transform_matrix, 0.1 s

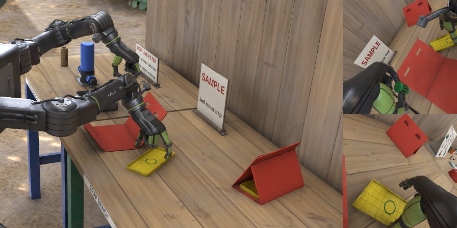R 555 110 50, 0 0 -100, 95 -32 0, 96, tips 15 -11 123, 24 105 125, 7 105 125, -10 40 66, -21 39 60. L 392 367 175, 0 0 -100, -100 -1 0, 10, tips 18 -29 107, 19 -63 108, 6 -45 63, -10 -43 56, -22 -42 51. Base. Camera 842 -1347 823, -15 91 -40, 98 19 7
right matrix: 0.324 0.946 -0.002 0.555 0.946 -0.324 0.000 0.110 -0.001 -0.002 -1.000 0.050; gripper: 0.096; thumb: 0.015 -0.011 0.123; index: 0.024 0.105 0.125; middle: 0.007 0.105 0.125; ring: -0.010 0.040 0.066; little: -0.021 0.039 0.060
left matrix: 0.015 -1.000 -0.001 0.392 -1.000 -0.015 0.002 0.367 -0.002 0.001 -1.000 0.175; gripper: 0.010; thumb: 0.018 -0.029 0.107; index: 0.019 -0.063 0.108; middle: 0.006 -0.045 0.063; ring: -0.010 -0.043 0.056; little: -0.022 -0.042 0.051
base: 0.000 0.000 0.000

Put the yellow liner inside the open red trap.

right matrix: 0.321 0.947 -0.002 0.554 0.947 -0.321 0.000 0.110 -0.001 -0.002 -1.000 0.046; thumb: 0.015 -0.010 0.124; index: 0.024 0.104 0.125; middle: 0.006 0.104 0.125; little: -0.021 0.040 0.060
left matrix: 0.015 -1.000 -0.001 0.392 -1.000 -0.015 0.001 0.367 -0.002 0.001 -1.000 0.175; gripper: 0.000; thumb: 0.017 -0.033 0.104; index: 0.019 -0.055 0.104; ring: -0.011 -0.043 0.055; little: -0.022 -0.042 0.050
